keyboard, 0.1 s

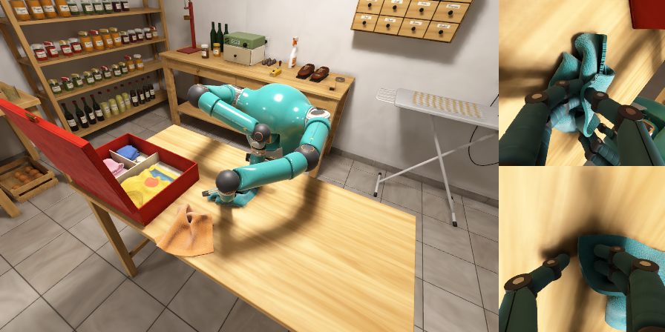R 51 694 748, -7 99 -9, -18 -11 -98, 31, tips 0 -25 146, 12 24 147, -12 24 147. L -61 664 645, -9 81 58, -26 -59 77, 0, tips 0 10 147, 12 -6 147, -12 -7 148. Base. Camera 714, 3 63 78, 100 -5 0

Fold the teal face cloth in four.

-
